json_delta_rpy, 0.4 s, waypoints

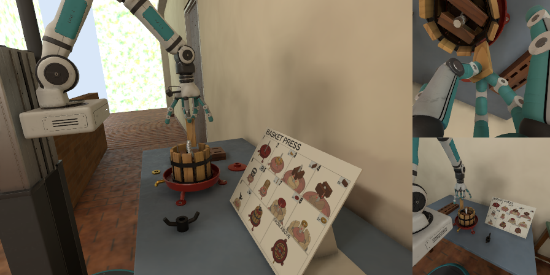R 495 91 280, 0 0 -100, 30 95 0, 9, tips 0 -12 146, 89 -29 145, 7 11 146, -7 10 146, -89 -29 145. Base. Camera 355 -943 470, 19 95 -26, 97 -21 -7

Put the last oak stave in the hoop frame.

{"arm": {"position": {"x": -0.3, "y": 0.9, "z": -53.2}, "rotation": {"roll": -0.6, "pitch": 0.1, "yaw": 0.0}, "grip": 0.00, "thumb": {"thumb_x": 0.0, "thumb_y": 12.9, "thumb_z": -7.8}, "index": {"index_x": 0.1, "index_y": -0.1, "index_z": -0.1}, "middle": {"middle_x": -3.0, "middle_y": -11.0, "middle_z": -6.0}, "ring": {"ring_x": 3.0, "ring_y": -11.0, "ring_z": -6.0}, "little": {"little_x": -0.2, "little_y": 0.0, "little_z": -0.1}}, "base": {"forward": 0.1, "left": -0.1, "turn_left": 0.0}}
